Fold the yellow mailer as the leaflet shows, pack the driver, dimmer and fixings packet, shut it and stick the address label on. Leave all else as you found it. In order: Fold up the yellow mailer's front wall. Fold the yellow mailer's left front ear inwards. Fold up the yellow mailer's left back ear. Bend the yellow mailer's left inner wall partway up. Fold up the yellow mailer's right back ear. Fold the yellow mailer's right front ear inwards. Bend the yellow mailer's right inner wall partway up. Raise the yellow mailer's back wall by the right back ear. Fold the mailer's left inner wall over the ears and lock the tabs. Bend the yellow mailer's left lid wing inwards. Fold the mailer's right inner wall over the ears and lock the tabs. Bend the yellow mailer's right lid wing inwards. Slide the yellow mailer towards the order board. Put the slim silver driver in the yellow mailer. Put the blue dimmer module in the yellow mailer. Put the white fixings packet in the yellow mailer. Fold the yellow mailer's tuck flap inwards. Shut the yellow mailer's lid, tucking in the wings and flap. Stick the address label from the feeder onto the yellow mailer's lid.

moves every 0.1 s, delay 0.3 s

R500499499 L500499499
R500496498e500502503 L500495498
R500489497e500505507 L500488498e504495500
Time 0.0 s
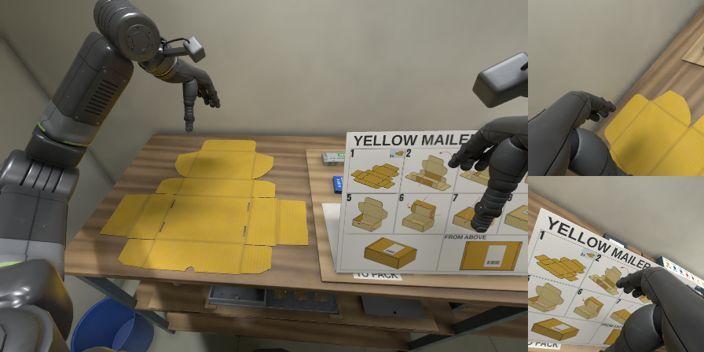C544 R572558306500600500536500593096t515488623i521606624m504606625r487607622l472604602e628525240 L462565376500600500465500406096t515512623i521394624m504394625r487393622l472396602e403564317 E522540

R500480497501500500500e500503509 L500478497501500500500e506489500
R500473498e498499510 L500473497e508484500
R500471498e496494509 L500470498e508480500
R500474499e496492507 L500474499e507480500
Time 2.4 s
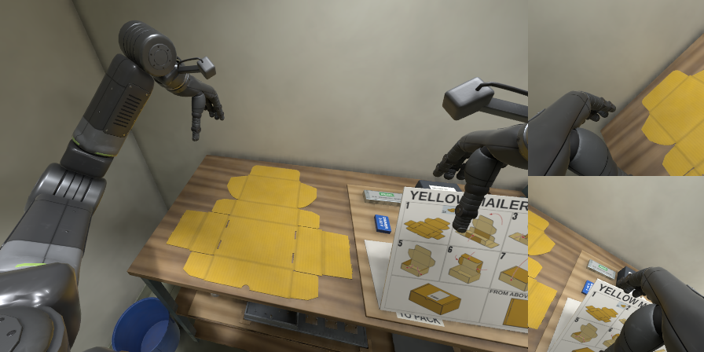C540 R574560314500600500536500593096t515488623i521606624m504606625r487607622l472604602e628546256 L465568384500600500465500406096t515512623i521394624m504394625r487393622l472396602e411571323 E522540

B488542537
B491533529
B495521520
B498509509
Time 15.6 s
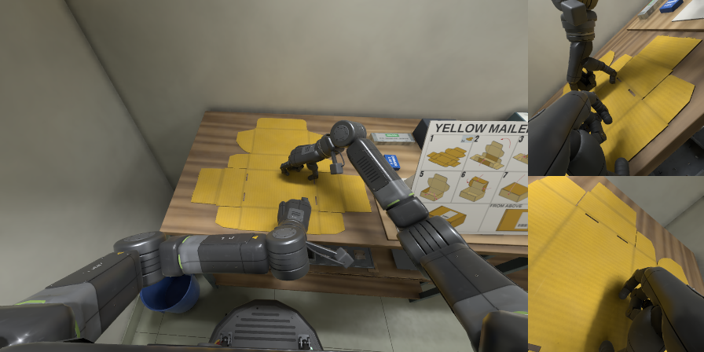C551 R530643367500600502403500523040t514509615i514584615m506544575r490540566l479539560e585605295 L526637321505598520475521405030t516485607i516422607m506456574r490460566l478461560e440615291 E502550

hold
Rt503501503
Rt504501503i502501502 L500501502
L500507502
Rt505501503 L500514503
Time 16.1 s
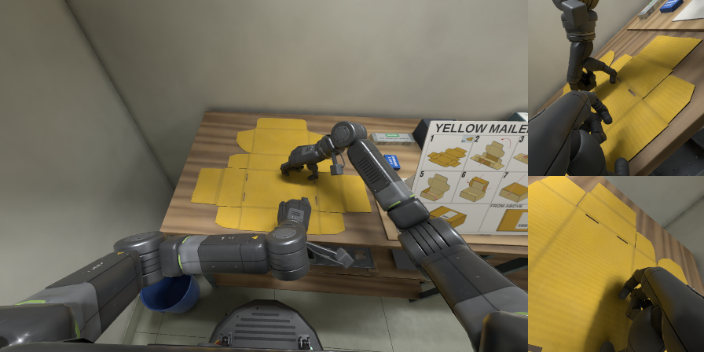C551 R530642366500600502403499523040t513509615i515584616m506544575r490540566l479539560e585605294 L526637321505598520475521405030t516485607i516422607m506456574r490460566l478461560e440615291 E502550

L500518504
Rt506502502 L501517505
L501511507
Rt507503502 L500504511
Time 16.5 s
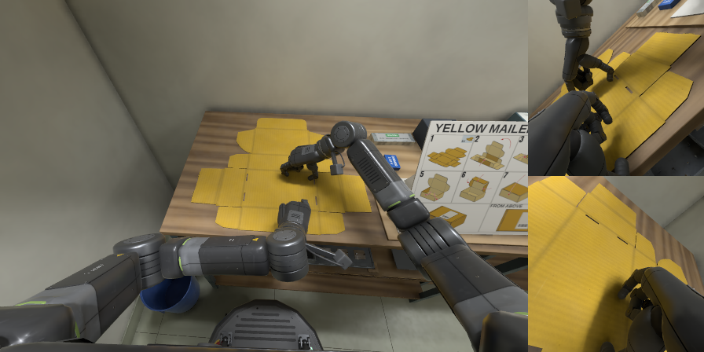C551 R530642366500600502403499523040t513508615i515584617m506544575r490540566l479539560e585605294 L526640321505598520475521405030t516485607i516422607m506456574r490460566l478461560e440616290 E502550

L500501514
Rt508503501 L500501514
L500500510
Ri500500501 L500499509t500497499
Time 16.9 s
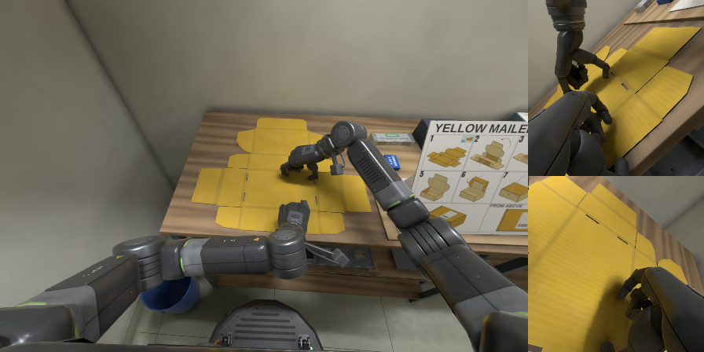C551 R530642366500600503403500522040t513509615i516585617m506544575r490540566l479539560e585605295 L526644323505598520475521405031t516485607i516422607m506456574r490460566l478461560e439616289 E502550

Rt509502501 L500496509
L500491509t499495498e500495506
Rt510502501 L500486509t499494497e501493508
Ri500499501 L500482511t498493496
